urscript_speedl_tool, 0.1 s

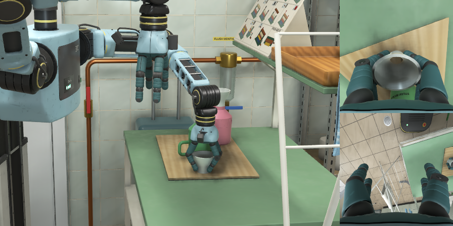R -33 271 1224, 0 100 0, 13 0 99, 112, tips 19 -66 131, 19 66 131, -19 66 131, -19 -66 131. L 115 604 1653, 0 100 0, -97 0 23, 26, tips 19 22 131, 19 -21 132, -19 -20 131, -19 20 131. Base. Camera 632, 0 26 97, 100 -2 0

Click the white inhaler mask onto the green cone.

speedl(in_tool([0.000, 0.000, 0.000, 0.00, 0.00, 0.00]), a=5) # right
rq_move(0) # right
set_thumb([0.000, 0.000, 0.000]) # right
set_index([0.000, 0.000, 0.000]) # right
set_middle([0.000, 0.000, 0.000]) # right
set_ring([0.000, 0.000, 0.000]) # right
speedl(in_tool([0.000, 0.000, 0.000, 0.00, 0.00, 0.00]), a=5) # left
rq_move(240) # left
set_thumb([0.000, -0.077, -0.019]) # left
set_index([0.000, 0.124, -0.050]) # left
set_middle([0.000, 0.122, -0.050]) # left
set_ring([0.000, -0.131, -0.050]) # left
set_base([0.000, 0.000, 0.00])
